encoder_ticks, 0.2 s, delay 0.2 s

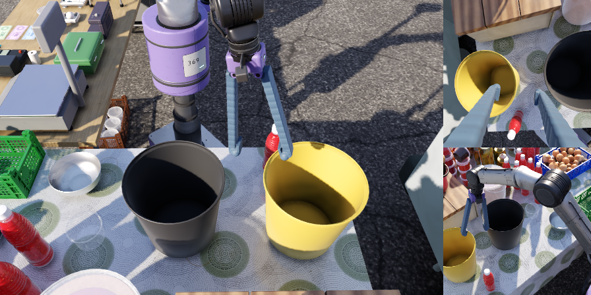R joints 23 40 74 11 61 26, 836 -274 368, 15 11 -98, -79 -58 -18, 110. Torso joints 295. Camera 1262 -748 1086, -52 41 -75, 63 78 0
2313,2499,2893,2168,2743,2344,110,295

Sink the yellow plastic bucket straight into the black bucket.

2301,2517,2903,2180,2704,2355,110,295
